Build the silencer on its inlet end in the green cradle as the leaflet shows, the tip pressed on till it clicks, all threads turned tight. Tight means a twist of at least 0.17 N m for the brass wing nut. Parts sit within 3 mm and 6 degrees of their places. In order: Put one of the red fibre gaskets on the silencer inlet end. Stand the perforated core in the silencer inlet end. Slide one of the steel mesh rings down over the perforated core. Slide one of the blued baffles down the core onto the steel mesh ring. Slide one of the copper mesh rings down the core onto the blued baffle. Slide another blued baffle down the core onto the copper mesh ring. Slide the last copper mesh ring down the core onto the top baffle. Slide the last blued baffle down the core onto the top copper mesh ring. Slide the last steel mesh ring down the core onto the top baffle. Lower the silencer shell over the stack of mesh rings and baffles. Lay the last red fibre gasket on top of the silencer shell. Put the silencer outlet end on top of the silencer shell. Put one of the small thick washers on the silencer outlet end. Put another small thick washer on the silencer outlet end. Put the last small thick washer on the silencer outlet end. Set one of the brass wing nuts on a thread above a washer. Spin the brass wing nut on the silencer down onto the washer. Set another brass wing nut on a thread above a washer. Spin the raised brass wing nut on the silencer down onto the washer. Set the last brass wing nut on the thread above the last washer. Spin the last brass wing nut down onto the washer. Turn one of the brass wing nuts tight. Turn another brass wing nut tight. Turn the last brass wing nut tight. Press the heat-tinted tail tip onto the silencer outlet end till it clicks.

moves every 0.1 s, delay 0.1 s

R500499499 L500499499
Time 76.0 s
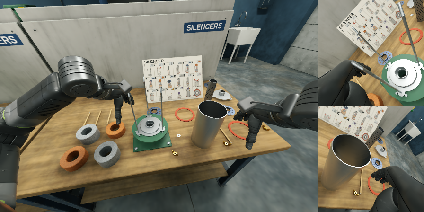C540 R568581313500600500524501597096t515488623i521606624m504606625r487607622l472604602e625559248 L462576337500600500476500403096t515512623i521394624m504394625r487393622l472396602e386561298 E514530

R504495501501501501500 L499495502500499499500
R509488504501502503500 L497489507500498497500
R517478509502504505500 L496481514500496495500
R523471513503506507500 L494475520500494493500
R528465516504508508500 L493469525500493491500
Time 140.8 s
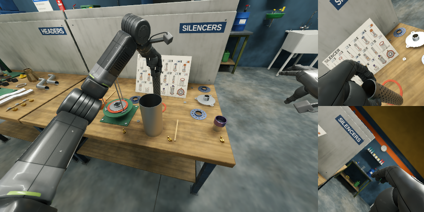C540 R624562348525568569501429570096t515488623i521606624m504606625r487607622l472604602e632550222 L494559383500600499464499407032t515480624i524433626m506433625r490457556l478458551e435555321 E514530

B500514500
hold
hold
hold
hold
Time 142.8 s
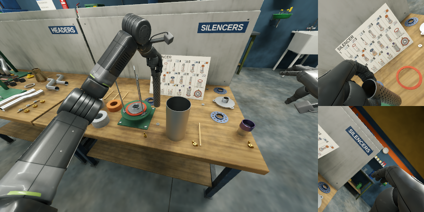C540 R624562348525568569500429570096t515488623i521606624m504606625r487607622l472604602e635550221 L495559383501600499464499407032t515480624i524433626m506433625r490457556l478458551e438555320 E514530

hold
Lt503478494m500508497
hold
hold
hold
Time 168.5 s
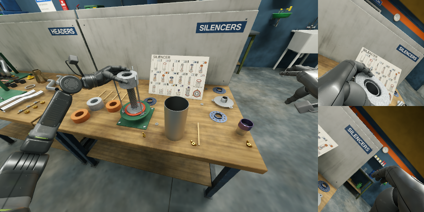C540 R624562348524568569501429570096t515488623i521606624m504606625r487607622l472604602e633550222 L458559380596527510506515401084t514504625i521413626m503397625r488400621l472406607e388592289 E514530

L500535499
L500536499e503516489
L500536499e504516489
L500535499e506516490
L500533499t501479502m503516500r501509502l499500500e507516492
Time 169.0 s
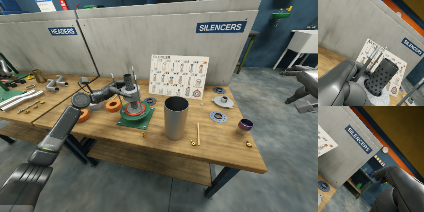C540 R624562349524568569501429570096t515488623i521606624m504606625r487607622l472604602e633550222 L458578380596527510506515401084t514504625i521413626m503397625r488400621l472406607e389600283 E514530

L500529499e507514493
L500522499e506511495
L500513499r502508501l501500500e505507497
L500509499e504505498
L499508499e503504498
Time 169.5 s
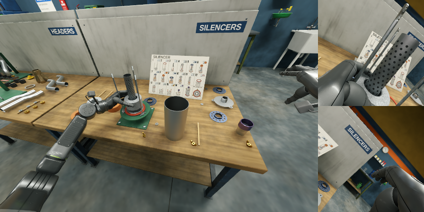C540 R624562349524568569501429570096t515488623i521606624m504606625r487607622l472604602e633550222 L458592380596527510506515401084t515503625i521413626m504397625r487400622l471406607e393607279 E514530

L500507499e503504499
L500506499e503504499
L500503499e502502500
Le501500500
hold
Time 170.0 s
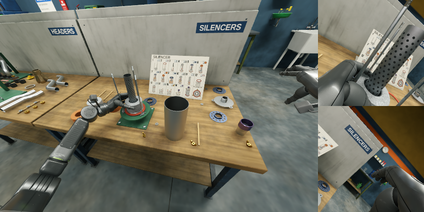C540 R624562349524568569501429570096t515488623i521606624m504606625r487607622l472604602e632550222 L458596380596527510506516401084t515503625i521413626m504397625r488400622l472406607e394609278 E514530

Lt499479502
hold
Lt499490502i499501500m501508501r501504501
Lt501500500i499500500m499500500r499500500
Lt501500500i500499500m500499500r500499500l500499500
Lt501500500i500498500m500498500r500498500
Lt500501500i500497500m501498500r501498500l500498499
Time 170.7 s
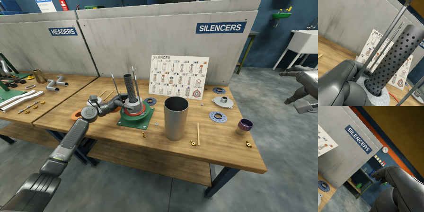C540 R624563349524568569501429570096t515488623i521606624m504606625r487607622l472604602e632550222 L458597380596527510506516401088t515506625i521412626m503395625r487398622l472405607e394609278 E514530

Lt500502500i500496500m500498500r500497500l500497499
Lt500509496i500485499m500493496r500492498l500492496
Lt500514494i499477495m500492496r500492497l499487493
Li500482495m500496498r500495498l500491495
L500499499t500503498i500494497m500500501
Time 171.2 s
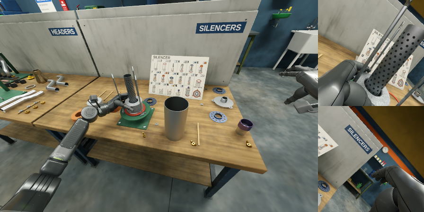C540 R624563349524568569501429570096t515488623i521606624m504606625r487607622l472604602e632550222 L458597380596527510506515401096t515520619i521389622m504387622r488389619l472394601e394609278 E514530

Lt500498501m500503501l500497498
Li500502500
hold
Lt500499500
hold
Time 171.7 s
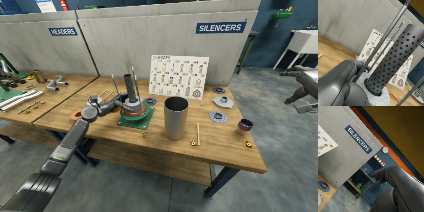C540 R624563349524568569501429570096t515488623i521606624m504606625r487607622l472604602e632550222 L458597380596527510506515401096t515516621i521390622m504390623r488389619l472391599e394609278 E514530

hold
R499490499 L491496499
R499481499 L482494498
R499470499 L474493498501500500500
R499464499 L472492498
R499456499 L470488498
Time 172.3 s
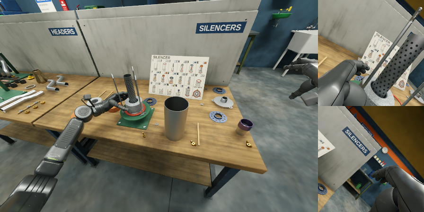C540 R623552349524568569501429570096t515488623i521606624m504606625r487607622l472604602e632546223 L449594380596527510506516401096t515516621i521390622m504390623r488389619l472391599e391608277 E514530

R500451499 L467483498
R500448498e495478505 L464478497
R500448498 L465472497
R500448499 L479461496499500500500
R500449499 L497451495497499501500e482471505
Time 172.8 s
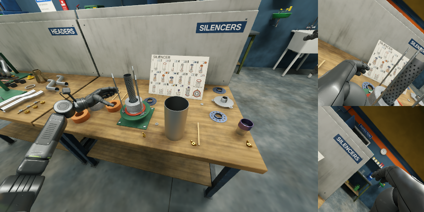C540 R624526349524569569501429571096t515488623i521606624m504606625r487607622l472604602e630536226 L433582379596527510506516401096t515516621i521390622m504390623r488389619l472391599e385600277 E514530

R500454499 L511446494496499501500e483466507
R501461498 L516445494497499501500e487466510
R501470498 L518444494497499501500
R500479499 L518445494496499501500
R500488499 L518444494496499501500
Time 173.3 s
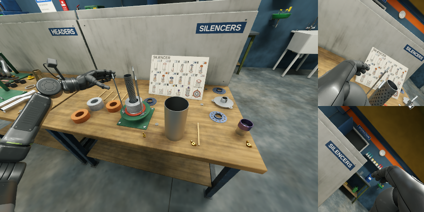C540 R623509349524569569501429571096t515488623i521606624m504606625r487607622l472604602e627528230 L441554377595530510508509401096t515516621i521390622m504390623r488389619l472391599e379583282 E514530

L518446495497499501500
L518446494497499501500
L518445494497498502500
R500499499 L516448494497498502500
L514455495497499501500
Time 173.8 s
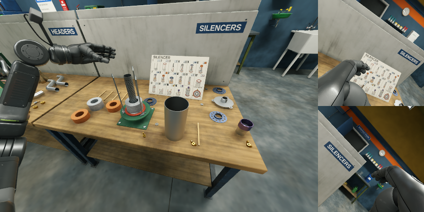C540 R624508349524568569501429570096t515488623i521606624m504606625r487607622l472604602e626528230 L449527374594533510510503401096t515516621i521390622m504390623r488389619l472391599e384569295 E514530

L511465496
L508475497499500500500
L504487498
hold
hold
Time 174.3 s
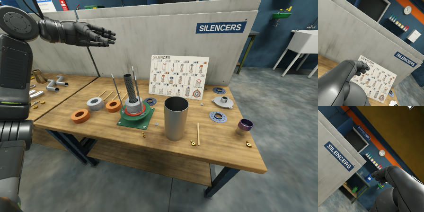C540 R624508349524568569501429570096t515488623i521606624m504606625r487607622l472604602e626528230 L453516373594534510510500401096t515516621i521390622m504390623r488389619l472391599e389563300 E514530

B501500501
B508499508
B522498521
B535498535
B543498543
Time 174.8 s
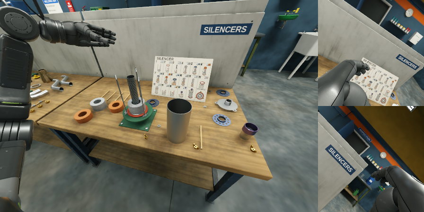C539 R624507349524568569501428570096t515488623i521606624m504606625r487607622l472604602e626528229 L453515374594534510510501401096t515516621i521390622m504390623r488389619l472391599e390564302 E514530

B545498544
B539498538
B526498526
B512499512
B510498511
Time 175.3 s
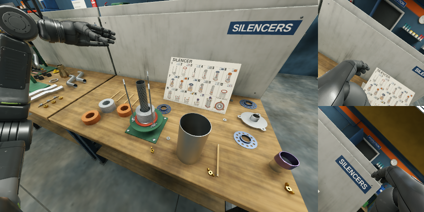C540 R623508348524569568501429571096t515488623i521606624m504606625r487607622l472604602e626528226 L453516372594534509510500401096t515516621i521390622m504390623r488389619l472391599e389563298 E514530

B519495521
B533492536
B542490544
B544490545
B538492539
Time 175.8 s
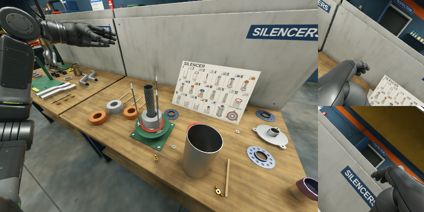C540 R624509349524569568501430571096t515488623i521606624m504606625r487607622l472604602e625528229 L453517374594534509510500401096t515516621i521390622m504390623r488389619l472391599e389563300 E514530

B526494527
hold
L497496492
hold
hold
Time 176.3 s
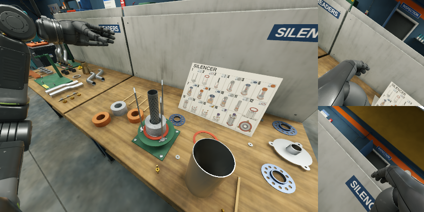C540 R623506348524568569501428570096t515488623i521606624m504606625r487607622l472604602e627528230 L453515372594534510510501401096t515516621i521390622m504390623r488389619l472391599e389563301 E514530

hold
hold
hold
hold
hold
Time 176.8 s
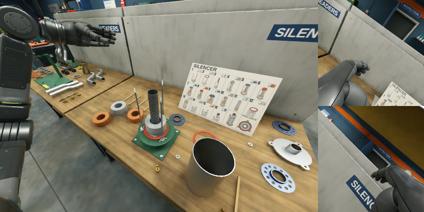C540 R623508349524568569501429570096t515488623i521606624m504606625r487607622l472604602e626528230 L453516373594534510510501401096t515516621i521390622m504390623r488389619l472391599e389563300 E514530

hold
hold
Rm500498500
Ri498500500m500481499r500489501l500498501
Ri496500500m500456485r500458494l502476507 L500498498
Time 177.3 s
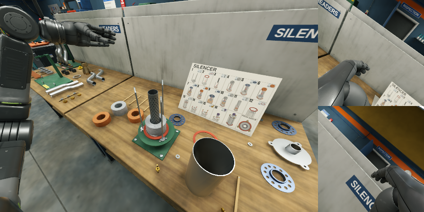C540 R624508349524569569501429570096t515488623i521606624m504604625r487606622l472604602e626528230 L453516373594534510510500401096t515516621i521390622m504390623r488389619l472391599e389563300 E514530

Ri495500500m502445462r502437467l506446496
Rm502460457r503451448l507440468
Ri498500500m502484470r502478458l505463455
Rm501496488l501490466
Rm500499494l500500486
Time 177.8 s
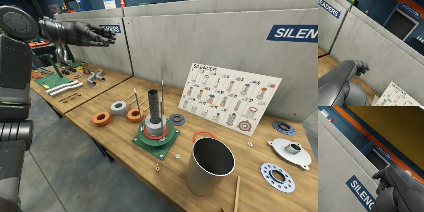C540 R624508349524568569501429570071t515488623i515605624m506544579r490539571l479538566e626528230 L453516373594534510510501401096t515516621i521390622m504390623r488389619l472391599e389563300 E514530

Ri500499500m500500495r500501495l500501494
R496502499499499501500t500506501i500494501
R490509501498498502500t500511501i500489501
R483517503496497503500t500512501i500486498
R477524505494496505500t500511499i500486492
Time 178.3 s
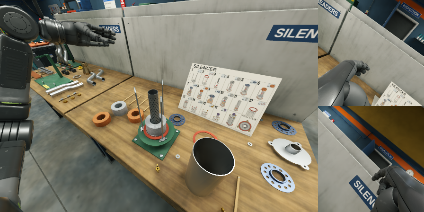C540 R620512350521571567501431573055t515498624i515593625m506544574r490540567l478539560e626528231 L453516373594534510510501401096t515516621i521390622m504390623r488389619l472391599e389563300 E514530

R471530506492494506500t500511493i500490490
R467534507491493507500t500511487
R466536507491493507500t500503494i500498494e498502509
R466537507491493508500t500502494e497501511
R464538507491493508500t500503498i500497498r500500499
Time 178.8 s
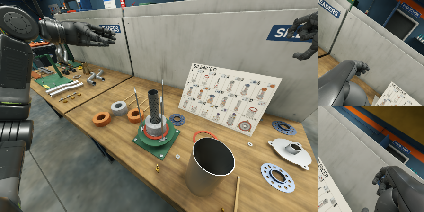C540 R604528353506581558500442581037t515510615i516582613m506544574r490540566l478539560e626530234 L453516373594534510510501401096t515516621i521390622m504390623r488389619l472391599e389563300 E514530

R465537508491493507500t500502496i499500500
R465537508491493507500
R465537508491493508500i500501500
R466537508491494508500e493504519
R466537508491493508500
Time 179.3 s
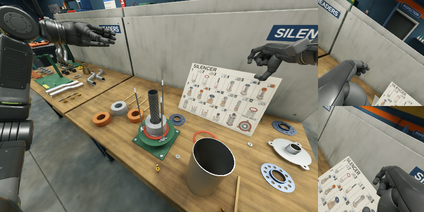C540 R583551358486590542496457590035t516513611i515581612m506544574r490540566l478539560e623533245 L453516373594534510510501401096t515516621i521390622m504390623r488389619l472391599e389563300 E514530

R466537508491493507500
R465538508491493507500
R465538508491493508500
R466537508491493508500e488513524
R465538508491493508500e486514525
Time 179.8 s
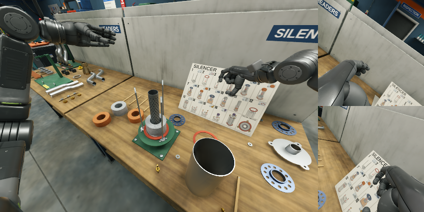C540 R566569361471592526490470595035t516513611i515581612m506544574r490540566l478539560e619537254 L453516373594534510510501401096t515516621i521390622m504390623r488389619l472391599e389563300 E514530

R465538508492494507500
R465538508492494508500
R465538508491493508500
R465539508491493508500
R465539509491493507500
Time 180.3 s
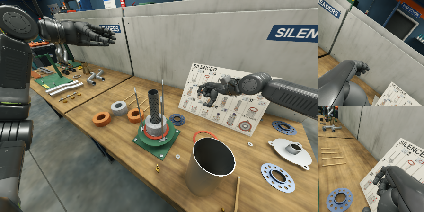C540 R547590365456590506481484597035t516513611i515581612m506544574r490540566l478539560e611547268 L453516373594534510510501401096t515516621i521390622m504390623r488389619l472391599e389563300 E514530

R466538508492493507500
R465539508492493508500e468531524
R468536507492494507500
R471532507493495506500
R476526505494496505500
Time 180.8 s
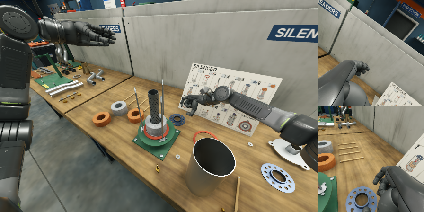C540 R529610369445583486471496595035t516513611i515581612m506544574r490540566l478539560e596563280 L453516373594534510510501401096t515516621i521390622m504390623r488389619l472391599e389563300 E514530

R483518503496497504500
R491510501498498502500
R497504500499500501500
hold
hold
